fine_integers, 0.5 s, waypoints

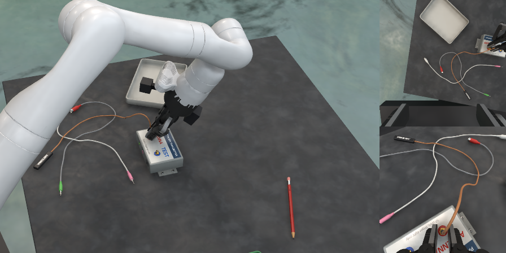R 550 -172 911, -37 34 -86, 68 74 0, 15. L 458 39 1180, 0 0 -100, 0 -100 0, 85. Camera 37 -1129 1903, 40 63 -67, 86 -51 4
55010,-17216,91094,-9563,-24567,-2567,1469,45814,3939,117971,31403,5,-1,8540

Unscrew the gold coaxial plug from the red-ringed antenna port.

54554,-17602,91131,-16017,-21538,-4245,1469,45819,3923,117972,31406,3,14,8540
